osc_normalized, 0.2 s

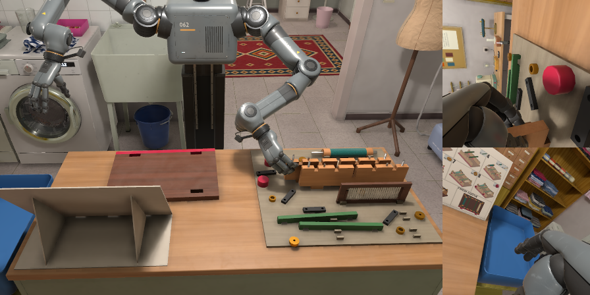R 425 -510 224, 0 0 -100, 91 -42 0, 96, tips 17 -13 122, 29 106 123, 6 107 125, -18 107 121. L 614 286 72, 0 75 -66, -100 1 0, 10, tips 17 -33 123, 25 -60 124, 6 -60 124, -14 -60 121. Base. Camera 1529 21 839, -80 3 -60, 4 100 1

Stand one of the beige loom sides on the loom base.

[0.000, 0.000, 0.000, 0.000, 0.000, 0.000, -1.00, 0.000, 0.000, 0.000, 0.000, 0.000, 0.000, 0.000, 0.000, 0.000, 0.000, 0.000, 0.000, -0.017, 0.001, -0.002, -0.012, -0.001, -0.017, 1.00, 0.000, 0.000, 0.000, 0.000, 0.000, 0.000, 0.000, 0.000, 0.000, 0.000, 0.007, -0.007, 0.000, 0.000, 0.000]
